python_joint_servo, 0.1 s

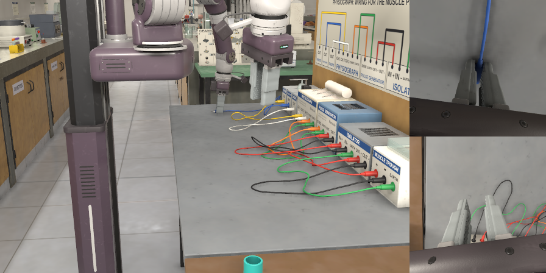R joints 59 17 30 95 7 49 -89, 253 -475 1047, -1 20 -98, -41 89 18, 24. L joints 53 63 28 69 -13 24 135, 295 529 793, -10 1 -99, -8 -100 0, 11. Torso joints 799. Base. Camera 64 -1337 1217, 9 96 -28, 100 -9 -1
right.servo_j([1.037, 0.302, 0.517, 1.651, 0.122, 0.849, -1.549])
right.gripper.move(0.024)
left.servo_j([0.921, 1.098, 0.486, 1.209, -0.220, 0.411, 2.348])
left.gripper.move(0.011)
torso.move(0.799)
base.move(0.000, 0.000, 0.000)

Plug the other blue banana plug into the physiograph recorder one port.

right.servo_j([1.036, 0.300, 0.517, 1.653, 0.122, 0.850, -1.548])
left.servo_j([0.922, 1.102, 0.484, 1.205, -0.219, 0.413, 2.347])
left.gripper.move(0.000)
